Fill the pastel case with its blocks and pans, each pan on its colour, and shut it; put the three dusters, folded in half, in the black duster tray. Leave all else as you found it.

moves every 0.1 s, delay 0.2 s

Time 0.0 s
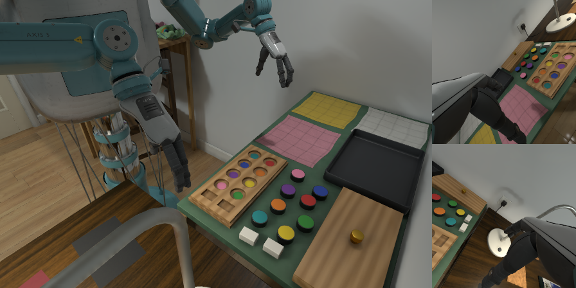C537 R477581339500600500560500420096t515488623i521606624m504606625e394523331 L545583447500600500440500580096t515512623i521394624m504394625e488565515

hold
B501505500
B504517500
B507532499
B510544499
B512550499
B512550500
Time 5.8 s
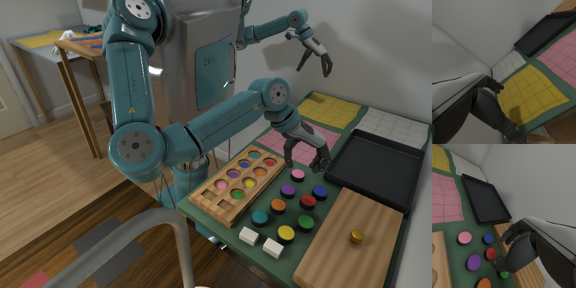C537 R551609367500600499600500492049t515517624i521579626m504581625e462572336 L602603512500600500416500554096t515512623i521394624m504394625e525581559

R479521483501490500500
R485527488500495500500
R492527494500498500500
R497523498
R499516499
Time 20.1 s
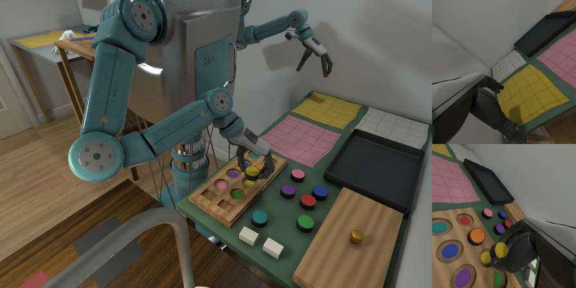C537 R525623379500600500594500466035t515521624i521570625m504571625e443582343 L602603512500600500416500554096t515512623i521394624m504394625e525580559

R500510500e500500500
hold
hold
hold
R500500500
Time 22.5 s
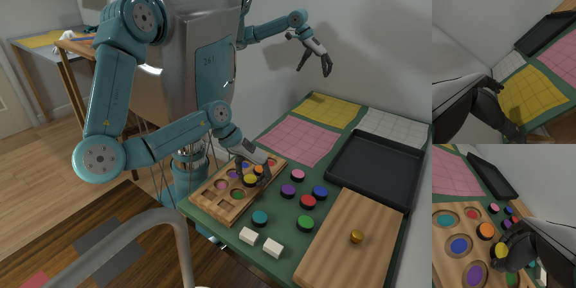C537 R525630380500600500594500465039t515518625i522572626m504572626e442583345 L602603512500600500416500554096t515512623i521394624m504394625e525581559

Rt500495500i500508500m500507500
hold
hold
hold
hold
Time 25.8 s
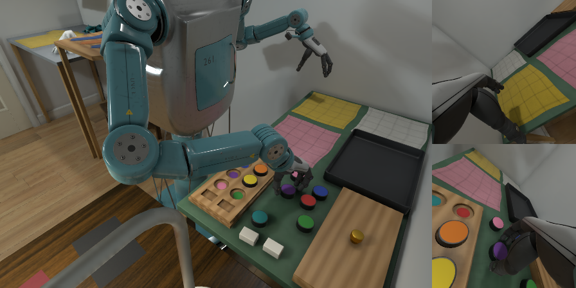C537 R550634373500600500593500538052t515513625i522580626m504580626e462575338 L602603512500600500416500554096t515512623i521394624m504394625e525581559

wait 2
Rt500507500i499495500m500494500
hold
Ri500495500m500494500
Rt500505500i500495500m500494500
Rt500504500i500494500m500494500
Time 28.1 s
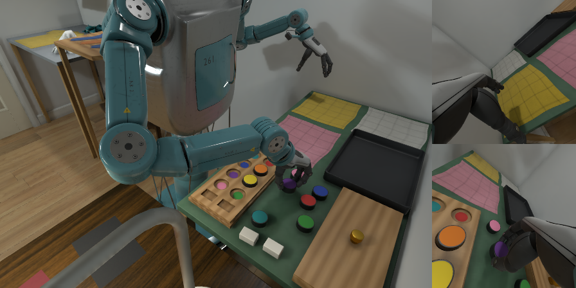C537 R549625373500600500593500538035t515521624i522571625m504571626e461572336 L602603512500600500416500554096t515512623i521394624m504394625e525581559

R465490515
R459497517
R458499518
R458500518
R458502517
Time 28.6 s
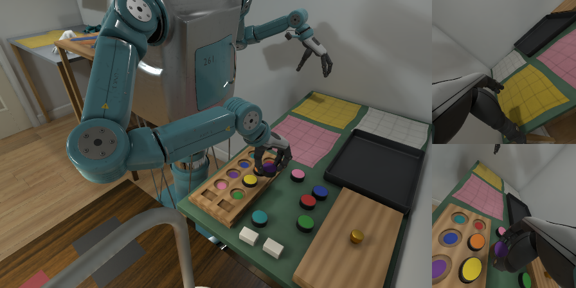C537 R532619381500600500593500538035t515521624i522571625m504571626e448569334 L602603512500600500416500554096t515512623i521394624m504394625e525581559

R461505516
R467509514
R479515509
R490519504
R497516501
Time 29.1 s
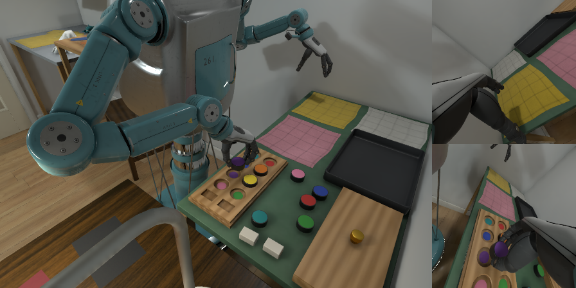C537 R514623389500600500593500538035t515521624i522571625m504571626e434567335 L602603512500600500416500554096t515512623i521394624m504394625e525581559

R500510501
R500505500
hold
hold
hold
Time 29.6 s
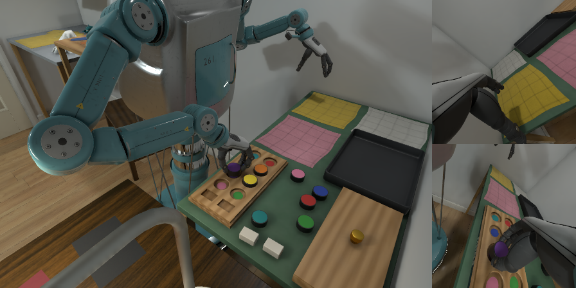C537 R513628389500600500593500538035t515521624i522571625m504571626e433568336 L602603512500600500416500554096t515512623i521394624m504394625e525581559

hold
R500501500
R500502500
R500503500
R500504500
R500504500
R500504500
R500503500
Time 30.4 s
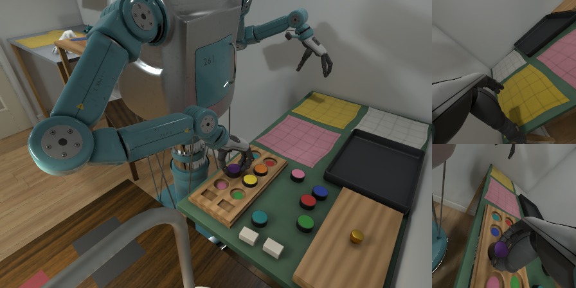C537 R513629389500600500593500538035t515521624i522571625m504571626e433569336 L602603512500600500416500554096t515512623i521394624m504394625e525581559

R500502500
hold
hold
hold
Rt500506499i500497499m500497499
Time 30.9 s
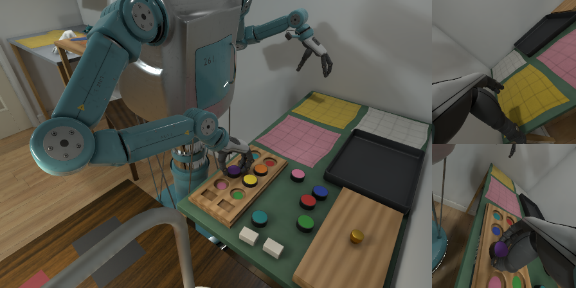C537 R513630389500600500593500538035t516521624i522571625m504571626e433569337 L602603512500600500416500554096t515512623i521394624m504394625e525581559

Rt501500500i500499500m500499500
Rt500499500i500501500m500501500
Rt500499500i500502500m500502500
Rt500498500i500503500m500503500
Rt500497500i500503500m500503500
Rt500493500i500507500m500508500
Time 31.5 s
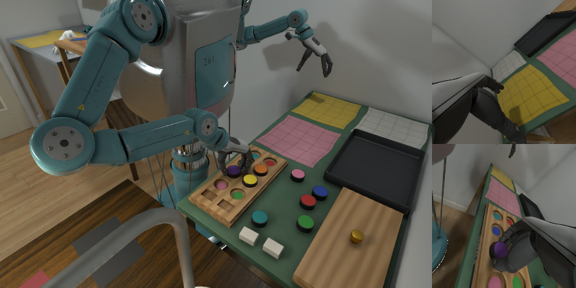C537 R513630389500600500593500538039t516519625i522573625m504573626e433569337 L602603512500600500416500554096t515512623i521394624m504394625e525581559

Rt499495500
Rm500505499
hold
Ri499500500
hold
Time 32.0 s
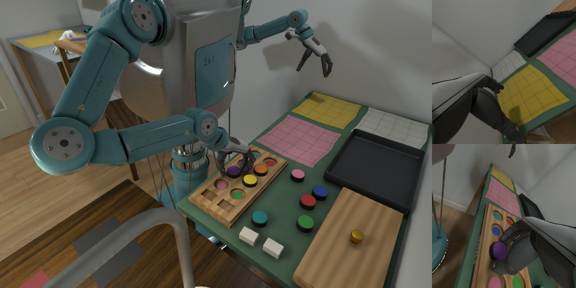C537 R513630389500600500593500538052t515513625i521580625m504581625e433569337 L602603512500600500416500554096t515512623i521394624m504394625e525581559

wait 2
R500497500
R500493500
R500486500
R502480499500501499500
R511477494500503499500
R520480489500505500500e515496494
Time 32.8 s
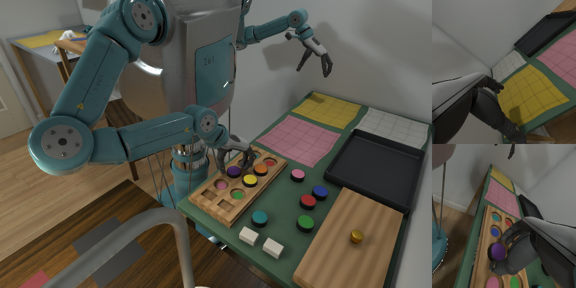C537 R513626389500600500593500538052t515513625i521580625m504581625e433567336 L602603512500600500416500554096t515512623i521394624m504394625e525581559

R528488486501510500500
R530495485501515500500
R530499484500517500500
R531500484499517500500
R530500485500517500500
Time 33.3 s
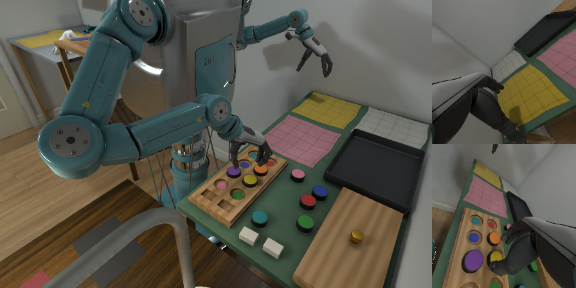C537 R525619382500600501598499520052t515513625i521580625m504581625e442570335 L602603512500600500416500554096t515512623i521394624m504394625e525581559

R530500485500518500500
R530500485499518500500
R530500485499517499500
R529500484500517499500
R530500484500517500500
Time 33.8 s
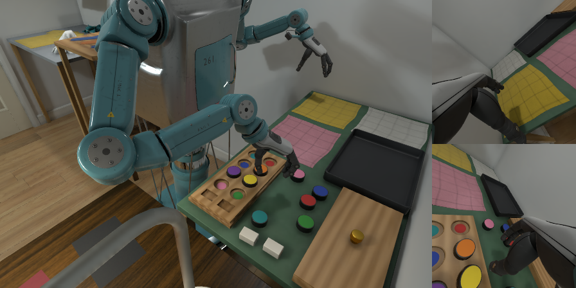C537 R541619374500600500599500488052t515513625i521580625m504581625e455578340 L602603512500600500416500554096t515512623i521394624m504394625e525581559

R533500483500515500500e529504509
R534503483499511500500e528502508
R528512485499506499500e520503508
R519522490
R509523495
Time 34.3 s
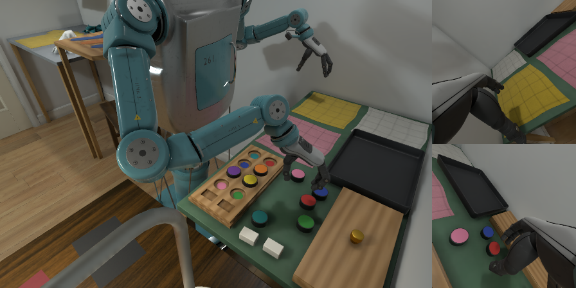C537 R558620365500600500593500463052t515513625i521580625m504581625e469581344 L603603512500600500416500554096t515512623i521394624m504394625e525580559

R503521499500500500500
R500518500
R500515501
R500511500
R500508500
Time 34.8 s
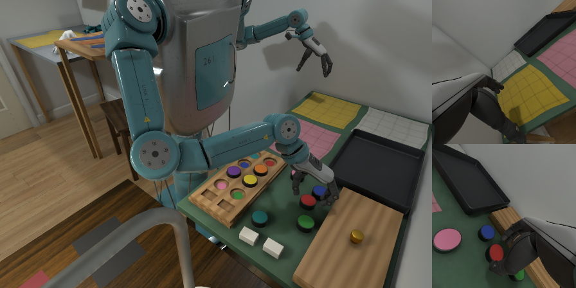C537 R562631363500600501593500462052t515513625i521580625m504581625e470584347 L602603512500600500416500554096t515512623i521394624m504394625e525580559

R499505500
hold
R500500500
hold
Rt500503500i500497500m500497500
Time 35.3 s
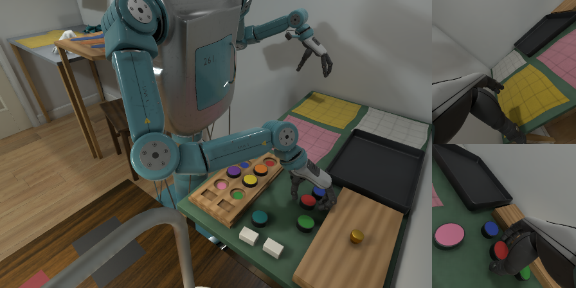C537 R562634363500600501593500462052t515513625i521580625m504581625e469585348 L602603512500600500416500554096t515512623i521394624m504394625e525580559

Rt500505500i500495500m500495500
Rt500505500
Rt500505500i500495500m500495500
Rt500504500i500495500m500495500
Rt500504500i500495500m500495500
Rt500504500i500495500m500495500
Rt500499500i501500500m500495500
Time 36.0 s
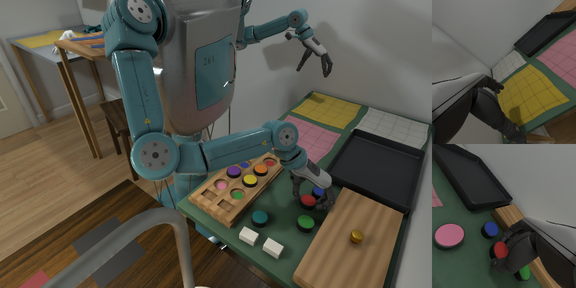C537 R562634363500600500593500462039t515519625i521573625m504573625e469585348 L602603512500600500416500554096t515512623i521394624m504394625e525580559

Rt500503500i500498500m501500500
Rt500508498i500496499m500500499
Rt501512498i500494499m500499499
Rt501509498i500495499
Ri500494499m500496500
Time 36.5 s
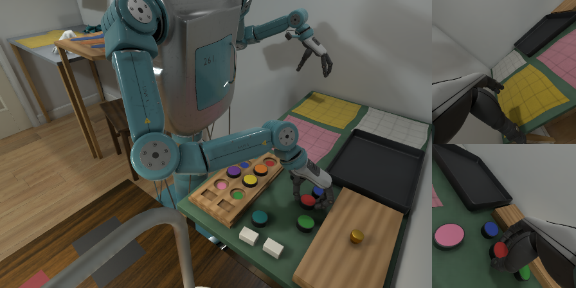C537 R562634363500600500593500462036t515521624i521572626m504572625e469585348 L602603512500600500416500554096t515512623i521394624m504394625e525580559

Rt501508499
Rm500497499
Rt501509499
Ri499494499
Rt501510498m500497499
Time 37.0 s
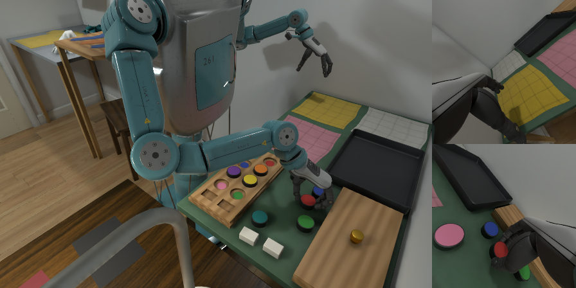C537 R562634363500600500593500462036t515521625i522571626m504571625e469585348 L602603512500600500416500554096t515512623i521394624m504394625e525580559

R500497500
R500494500i500493498
R500487500
R500482500
R499475502
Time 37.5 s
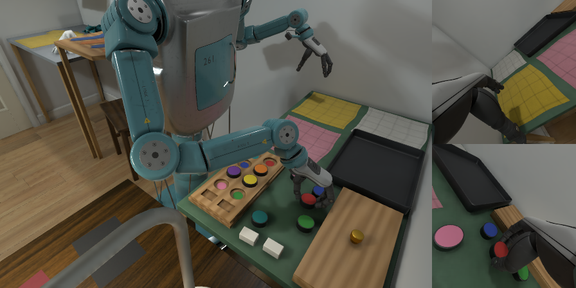C537 R562631363500600500593500462035t515521624i521571625m504571625e469584347 L602603512500600500416500554096t515512623i521394624m504394625e525581559

R497471506t501511498
R491476517500499500500e502495496
R485486529500498500500
R482494535500497500500i499493499m500496499
R482498538
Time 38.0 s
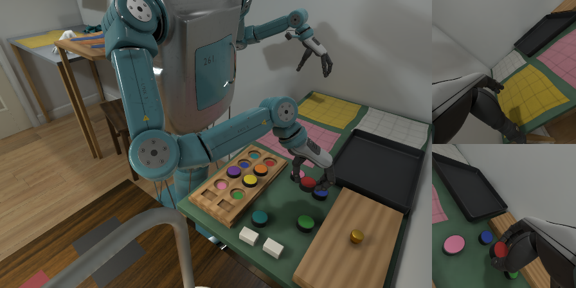C537 R558619370501600500593499464035t515521624i521571625m504571625e470582346 L602603512500600500416500554096t515512623i521394624m504394625e525581559

R481500538500498501500
R481500538500497501500
R481500537
R482502537500498500500e504510514
R484506533
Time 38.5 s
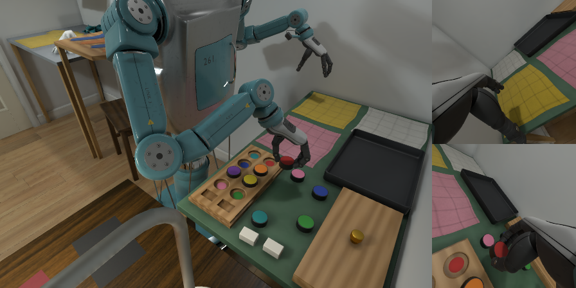C537 R548619390500600500595500468035t515521624i521571625m504571625e470588352 L602603512500600500416500554096t515512623i521394624m504394625e525581559

R487511527
R492516516
R497518506
R499514501
R499509500
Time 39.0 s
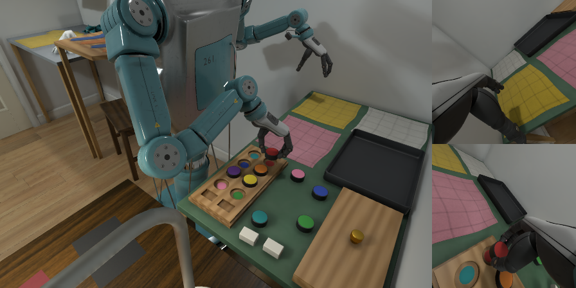C537 R543625402501600500595499469035t515521624i521571625m504571625e469593358 L602603512500600500416500554096t515512623i521394624m504394625e525581559

R500504500
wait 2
R500500500
R500501500
R500502501499499501500
R501503501
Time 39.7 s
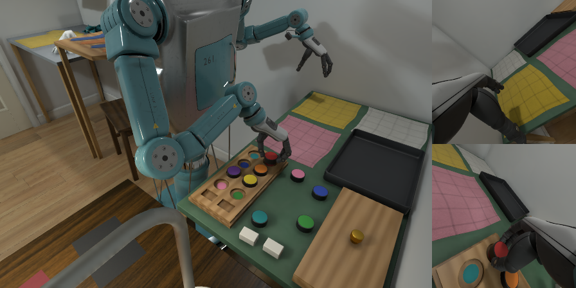C537 R543628402500600500595500469035t515521624i521571625m504571625e468593358 L602603512500600500416500554096t515512623i521394624m504394625e525581559

R501504500t500511498i500492499
R500504500
R499504500
R500503500
R500503500
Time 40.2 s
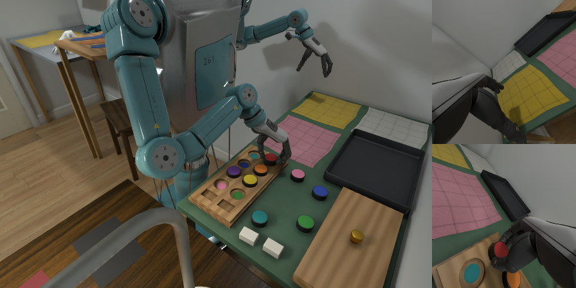C537 R543629402500600499595500470035t515521624i521571626m504571625e468594359 L602603512500600500416500554096t515512623i521394624m504394625e525581559

hold
hold
R500500500
R500499500
hold
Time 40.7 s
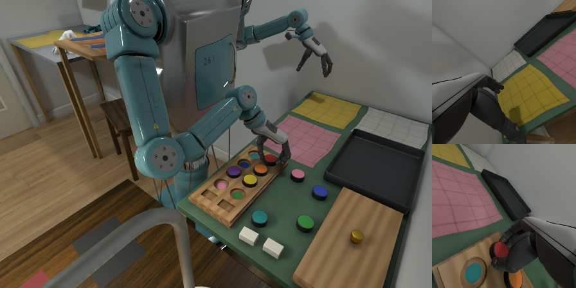C537 R543630402500600499595500470035t515521624i521571626m504571625e467594359 L602603512500600500416500554096t515512623i521394624m504394625e525581559

hold
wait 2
Rt500510498i500494498m501497499
Rt500504500i500497500m500499500
Rt500499500i500501500m500501500
Ri500501500
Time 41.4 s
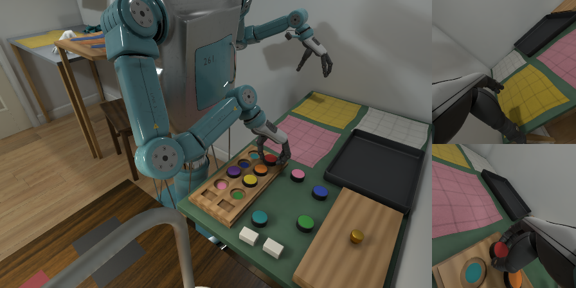C537 R543630402500600499595500470035t514521624i521571625m504571625e467594359 L602603512500600500416500554096t515512623i521394624m504394625e525581559

Rt500498500i500502500m500502500
Rt500498500i500502500m500502500
Rt500496500i500505500m500505500
Rt501494500i500508500m500507500
Rt501496500i500506500
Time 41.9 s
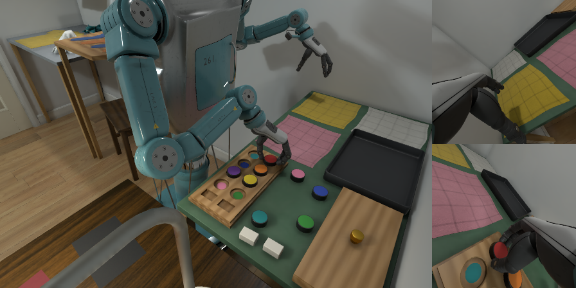C537 R543630402500600499595500470041t514518625i521574626m504573625e467594359 L602603512500600500416500554096t515512623i521394624m504394625e525581559

hold
hold
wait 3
R500497500
R500493500
R500487499
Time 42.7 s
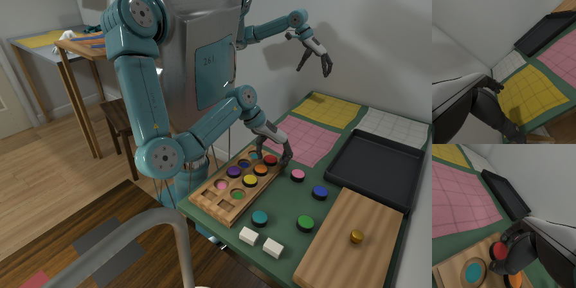C537 R543630402500600499595500470052t515514625i521580626m504580625e468594359 L602603512500600500416500554096t515512623i521394624m504394625e525581559

R501481498
R507478493500497500500
R513479487500493500500
R519487481500489500500
R521495477500485500500
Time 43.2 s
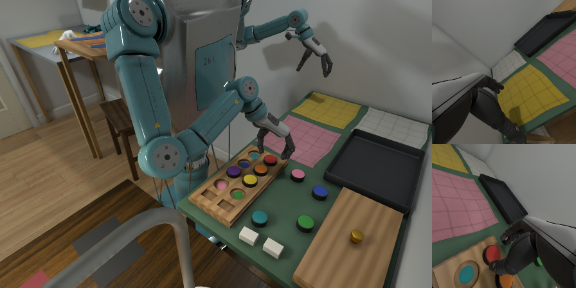C537 R545621400500600499596500473052t515514625i521580626m504580625e471591356 L602603512500600500416500554096t515512623i521394624m504394625e525581559

R522499477501483500500
R522500477501483500500
R522500477500484500500
R522500477500484500500e506481485
R522500477501483499500e508481487
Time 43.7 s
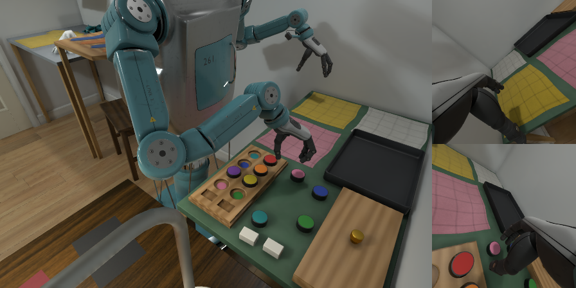C537 R556619388499600500600501501052t515514625i521580626m504580625e473582346 L602603512500600500416500554096t515512623i521394624m504394625e525581559

R522501477501483499500e509483490
R523502476500485499500
R523504476500488500500
R518514481500492500500
R512522488
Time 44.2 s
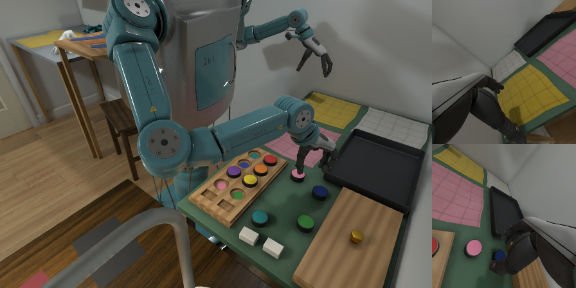C537 R568620375500600500596500529052t515514625i521580626m504580625e479573342 L602603512500600500416500554096t515512623i521394624m504394625e525580559

R505524495
R501520499
R500516500
R500513500
R500511500
